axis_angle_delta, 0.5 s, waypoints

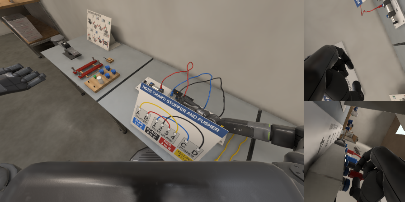R 455 -204 88, 98 3 -22, 0 99 13, 0, tips 14 37 104, 18 58 108, 6 46 63, -10 43 55, -22 42 50. L 371 451 367, 96 -2 -27, 0 100 -6, 16, tips 17 -26 106, 17 -69 108, 6 -44 74, -10 -40 66, -21 -39 60. Base. Head 0 56. Camera 63 3 640, 55 0 -83, 0 -100 0

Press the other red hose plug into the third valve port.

right position: -0.3 0.1 -1.1; rotation: -0.80 0.60 -0.11 0.9; thumb: 0.8 2.2 -1.5; index: 0.6 -2.5 -1.8; middle: 0.0 0.0 0.0; ring: 0.1 0.0 0.0; little: 0.1 0.0 0.0
left position: 0.0 -0.1 0.1; rotation: 0.76 0.64 -0.12 0.1; gripper: 1.6; thumb: 0.0 0.0 0.0; index: 0.0 0.0 0.0; middle: 0.0 0.0 0.0; ring: 0.0 0.0 0.0; little: -0.1 0.0 0.0
base: 0.0 0.0 0.0
head: 0.0 -0.2
